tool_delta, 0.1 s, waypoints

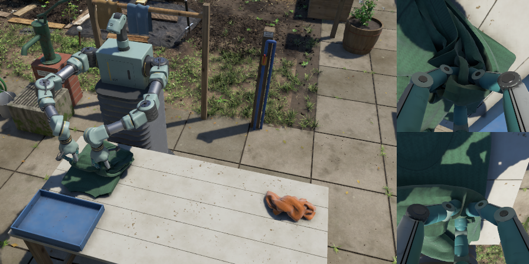R -642 1401 1295, 2 100 7, -70 -4 72, 5, tips 0 -10 144, 5 8 143, -12 4 144. L -476 1403 1251, 2 100 8, 71 4 -70, 6, tips 0 11 144, 8 -2 143, -9 -10 143. Base. Camera 1523, 0 68 73, 100 -1 0

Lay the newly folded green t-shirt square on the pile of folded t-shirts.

R518489518500500499525t500527481i473480471m534484471 L482509514500499500521t500475482i469515471m529522472 B500500500
